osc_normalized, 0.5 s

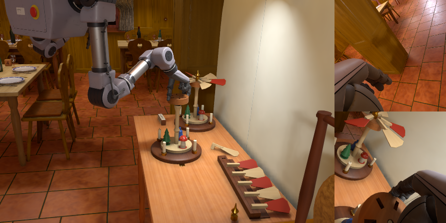R 422 -310 1107, -3 -3 -100, 96 -27 -2, 93, tips 15 -7 124, 25 101 126, 5 101 125, -12 43 55, -28 40 51. L 593 425 1247, 0 0 -100, -100 0 0, 96, tips 15 12 123, 26 -105 124, 5 -106 125, -16 -106 122, -40 -102 103. Base. Camera -699 -1021 1526, 77 53 -35, 57 -82 3

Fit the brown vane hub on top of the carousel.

[-0.003, 0.000, -0.133, 0.000, 0.000, 0.000, -0.63, -0.005, -0.013, 0.000, 0.000, 0.000, 0.000, 0.000, 0.000, 0.000, 0.000, 0.000, 0.000, 0.000, 0.000, 0.000, 0.000, 0.000, 0.000, 0.000, 0.000, 0.000, -1.00, 0.000, 0.000, 0.000, 0.000, 0.000, 0.000, 0.000, 0.000, 0.000, 0.000, 0.000, 0.000, 0.000, 0.000, 0.000, 0.000, 0.000, 0.000]
